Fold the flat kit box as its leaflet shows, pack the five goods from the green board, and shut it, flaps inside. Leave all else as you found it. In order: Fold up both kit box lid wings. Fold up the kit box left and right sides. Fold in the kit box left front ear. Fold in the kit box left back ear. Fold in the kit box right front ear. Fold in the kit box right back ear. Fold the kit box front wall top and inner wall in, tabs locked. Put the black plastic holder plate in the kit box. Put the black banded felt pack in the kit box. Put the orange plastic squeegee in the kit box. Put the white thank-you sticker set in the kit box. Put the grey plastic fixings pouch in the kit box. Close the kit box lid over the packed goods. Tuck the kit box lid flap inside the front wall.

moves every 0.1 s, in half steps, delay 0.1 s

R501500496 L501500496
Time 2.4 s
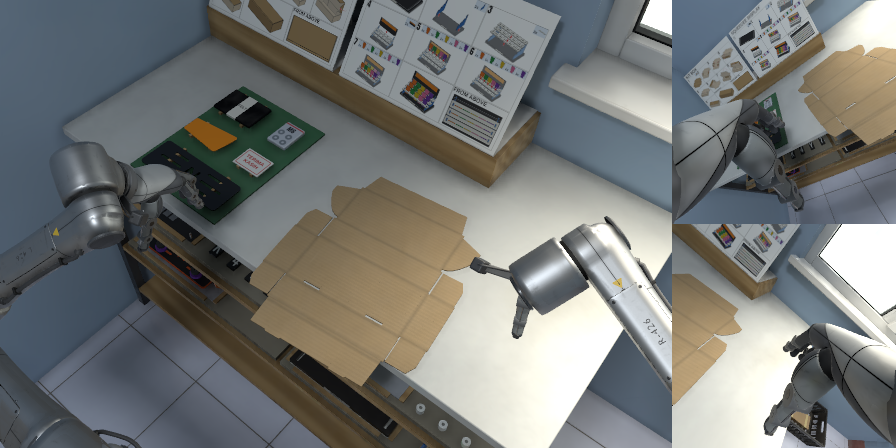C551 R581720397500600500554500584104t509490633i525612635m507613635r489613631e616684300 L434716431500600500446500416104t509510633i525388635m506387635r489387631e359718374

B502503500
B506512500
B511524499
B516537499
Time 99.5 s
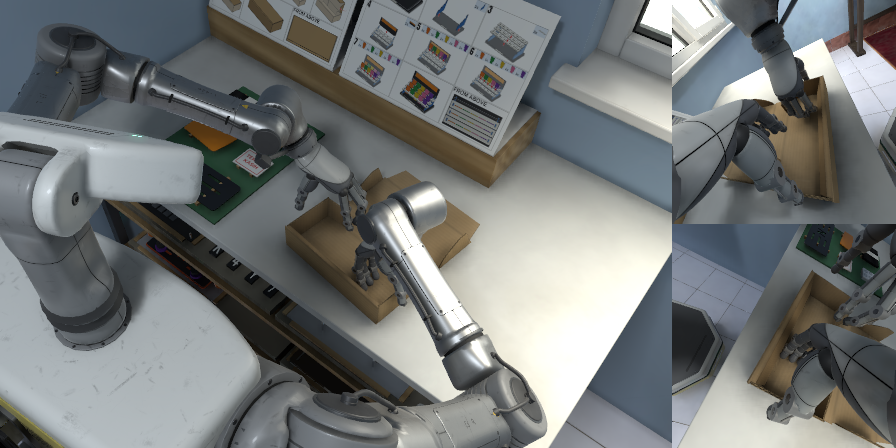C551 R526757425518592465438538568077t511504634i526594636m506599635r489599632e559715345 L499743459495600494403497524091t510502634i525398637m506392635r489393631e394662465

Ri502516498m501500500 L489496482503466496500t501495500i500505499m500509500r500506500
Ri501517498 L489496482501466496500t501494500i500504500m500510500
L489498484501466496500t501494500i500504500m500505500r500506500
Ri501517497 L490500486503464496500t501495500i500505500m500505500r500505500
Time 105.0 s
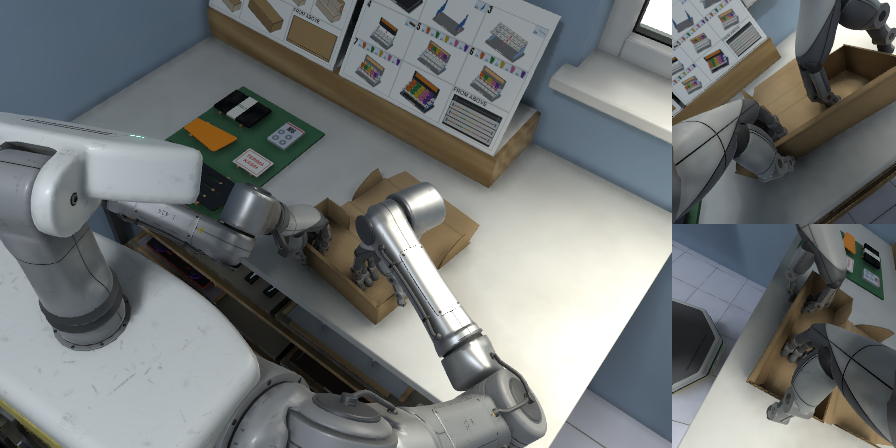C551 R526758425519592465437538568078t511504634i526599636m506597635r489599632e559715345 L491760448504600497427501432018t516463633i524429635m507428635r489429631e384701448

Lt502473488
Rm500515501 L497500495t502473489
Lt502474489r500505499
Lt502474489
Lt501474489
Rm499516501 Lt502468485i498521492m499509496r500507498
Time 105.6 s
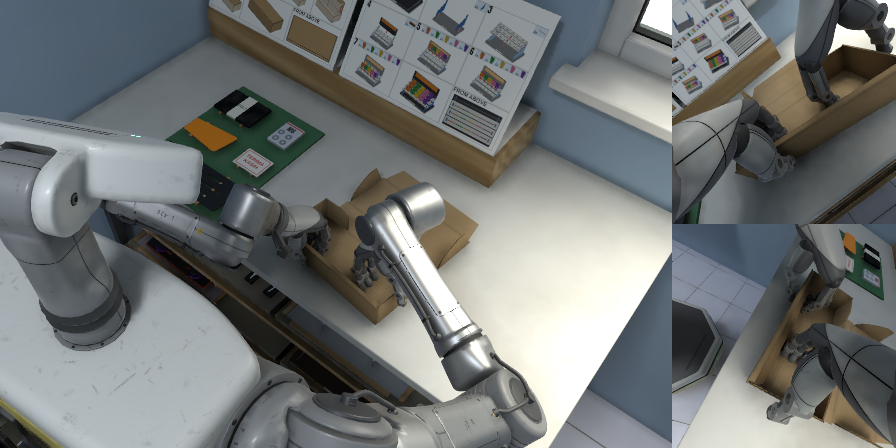C551 R526758425519592466437539568078t511504634i525598636m507598635r489599632e559715345 L491760448504600497427501432018t517463633i524428635m507428635r489429631e383701448

Lt503467484i498522492m499510496
Lt503466484i498523492m499511496
L497500495t503466483
Rm499517501 Lt503466484
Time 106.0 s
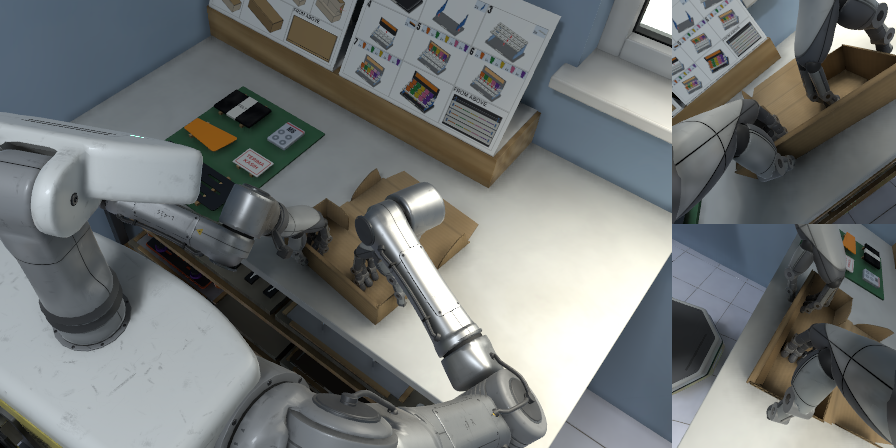C551 R526758425519592466437539568078t511504634i525598636m507598635r489599632e559715345 L491760447504600497427501432016t517461633i525430635m506429634r489430631e383701448

Lt502467484
Lt502467484r500506498
Lt502468484m500509497r500506498
L499498496498498500500t502468484
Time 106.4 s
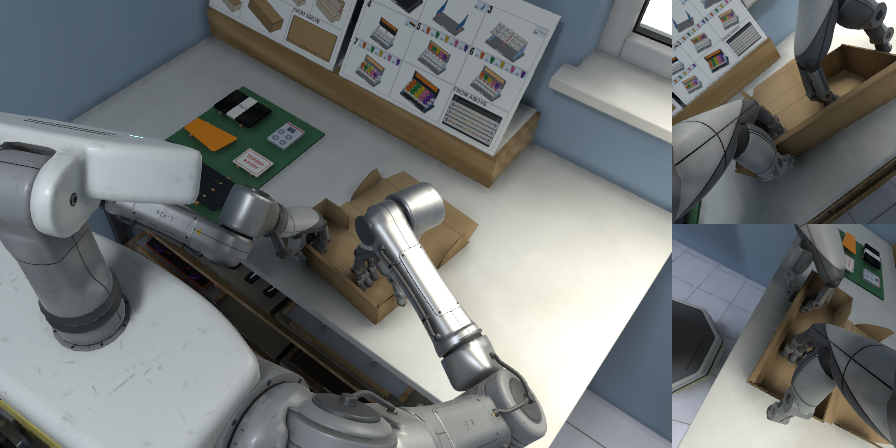C551 R526757425519592466437539568078t511504634i525598636m507598635r489599632e559715345 L491760447504600497427501432014t517460633i525431635m506430634r489431631e383702448

Rm499518501 Lt501468484
L499498496500498502500t502467484i498522492m500510496
Lt501467484
Lt501468484
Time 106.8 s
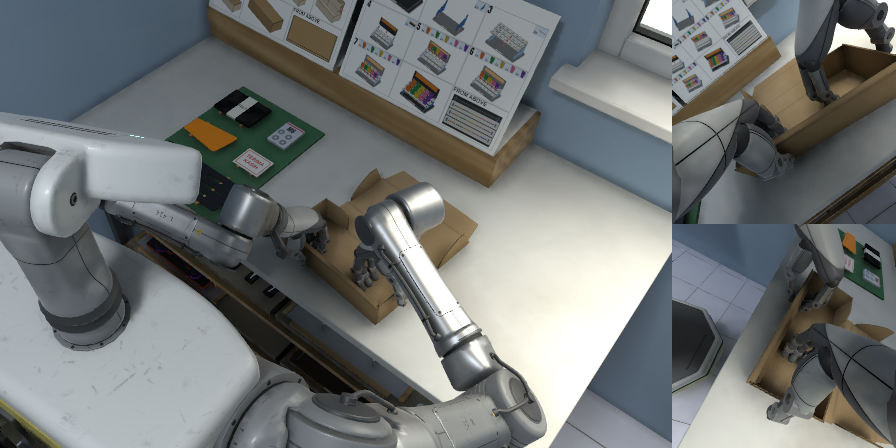C551 R526757425519592465437539568078t511504634i525598636m507598635r489599632e559715345 L491760447503600496428500431012t517459633i526432635m507431634r489431631e383702448

Rm499519501 Lt501468484m499509497
Lt501469484r500505499
Lt501468484i496520492m499509497
Lt501468484r500505499
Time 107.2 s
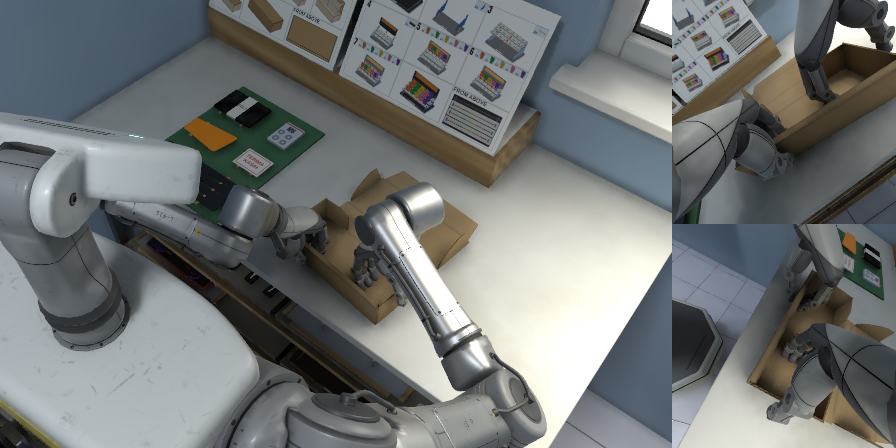C551 R526757425519592465437539568078t511504634i525598636m507598635r489599632e559715345 L490761447503600496428500431009t517458632i526434634m506433634r489433631e383702448

Rm499520501 Lt501468484
Rm499520500 Lt501468484m500508497r500505498
Lt500469484
Lt500469484i497519492m500508497r500505499
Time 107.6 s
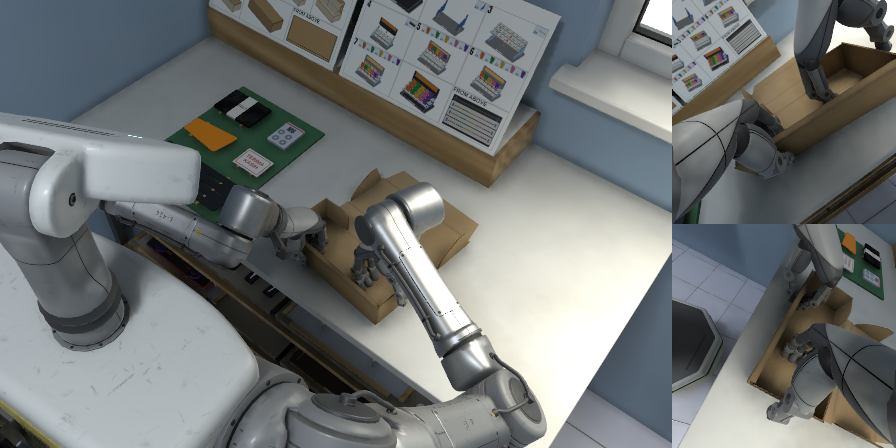C551 R526757425519592466438539568078t511504634i525598636m506598635r489599632e559715345 L490761447503600496428500431005t518457632i525436634m506435634r489435630e383702448

Lt500469484r500504499
Lt500469485i497518493r500504499
Rm499521500 Lt499469485r500504499
Lt499470485
L504504501t498475488i498515494m500505498
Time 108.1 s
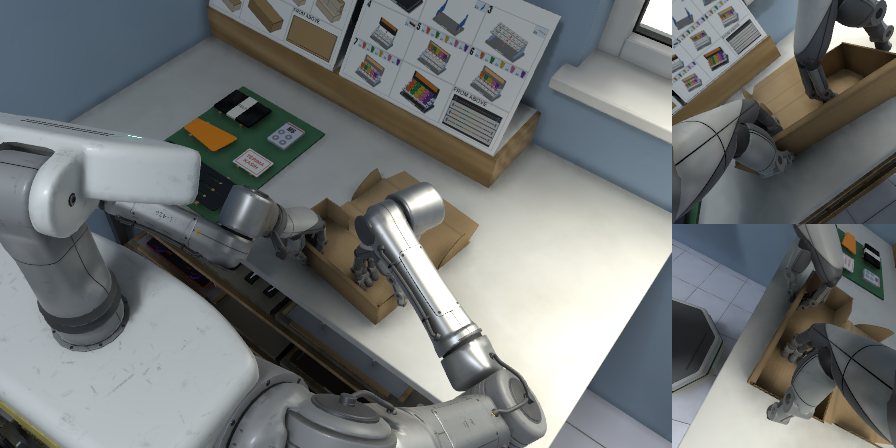C551 R526757425519592466438539568078t511504634i525598636m506598635r489599632e559715345 L490761447503600496428500431004t518456632i524436634m506435634r489435631e383702448

R501514492494500499500 L504512501t497479490i499513495m500504498
R498498487502504502500 L504514501t496481492i499511496m500503499r500503499
R494474485513510508500 Lt495483493i499509497m500502500
R492458488524512512500m501517499 Lt495484494i499508497m500501500r500502500
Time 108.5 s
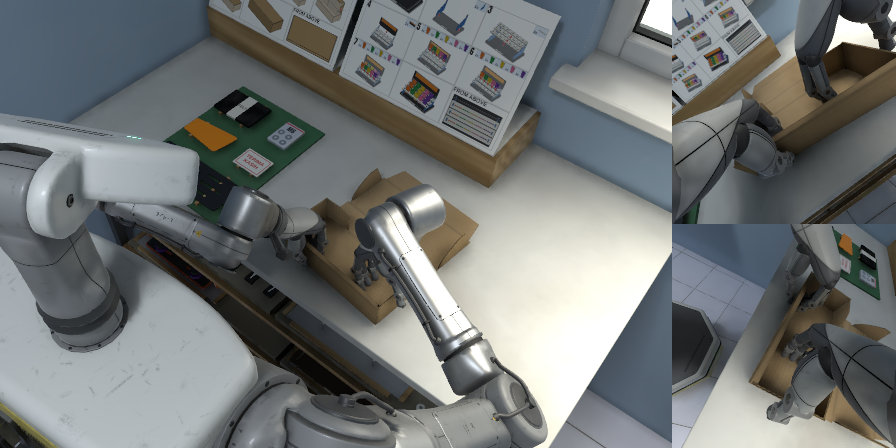C551 R525755423516594469439534572087t511504634i525598636m505615636r489599632e560716341 L491761447504600496428500431004t517457633i524437634m507436633r489436630e383702448

R493452493530512515500m501494500 Lt495484494
R490456496530508515500m501484501 Lt494485494i499507498
R486460500530506515500m501483500 Lt494485494
R467470502528502515500 Lt494485495
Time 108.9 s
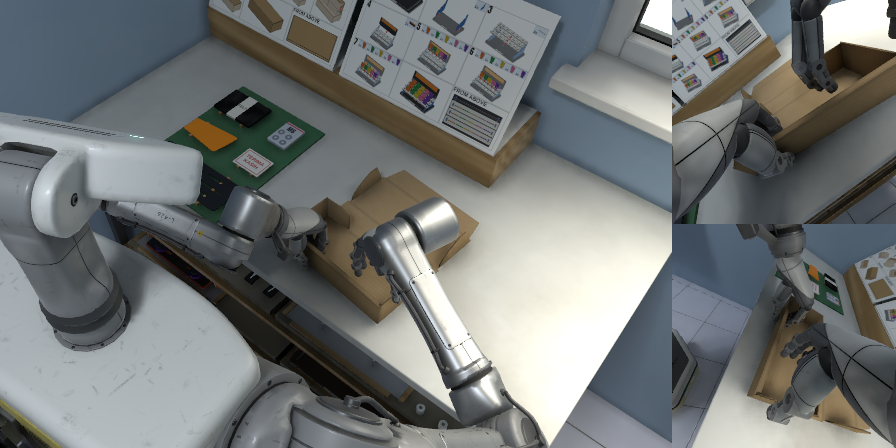C551 R522746424504599490442511581081t511503634i525598636m506603636r489599632e561720331 L491761447504600496428500431005t517457633i524437634m507436634r489436631e383702448

R445484503524500512500m500496499 Lt494486495m500501500
R447494501515498507500 Lt493486495i500506498
R471498501 Lt493486495
Lt493486495
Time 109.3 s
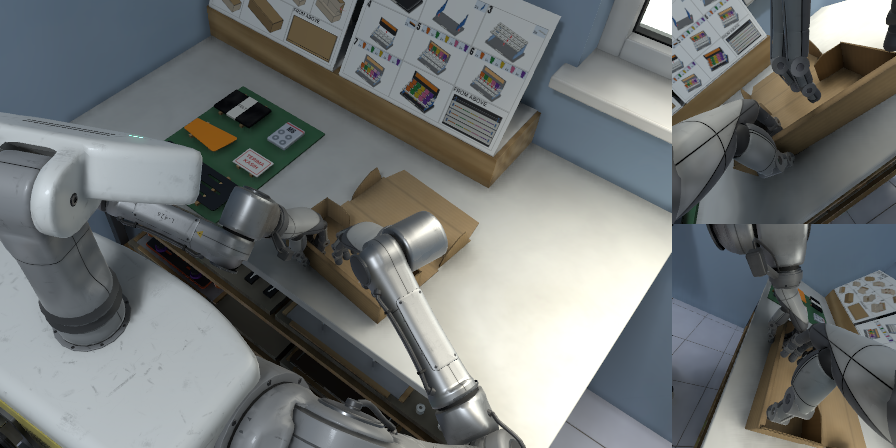C551 R513744425499600501442498581079t511503634i525598636m507599635r489599632e556725328 L491761447504600496428500431005t517457633i525437634m507436634r489436631e384702447

Lt493486495
Lt493486494m500500499
Lt493486494r500502499
Lt493486494
Lt493486495m500501500
Lt493486495
R501500496 Lt493486495
Lt493486495
